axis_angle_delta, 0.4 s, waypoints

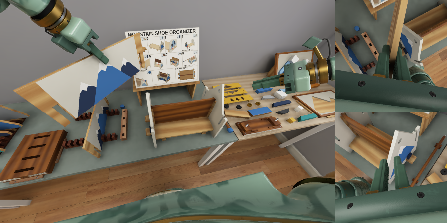R 398 -408 363, 54 54 -65, 71 -71 0, 12. L 524 130 448, 35 -31 -88, -66 -75 1, 9. Base. Camera 127 -9 628, 61 -12 -78, -19 -98 0

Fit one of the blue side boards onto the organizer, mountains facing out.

right position: 0.0 -0.5 -0.2; rotation: 1.00 -0.02 0.05 0.3
left position: 0.0 -0.6 0.1; rotation: 1.00 -0.02 -0.04 0.3; gripper: 0.0
base: 0.0 -5.9 -0.1
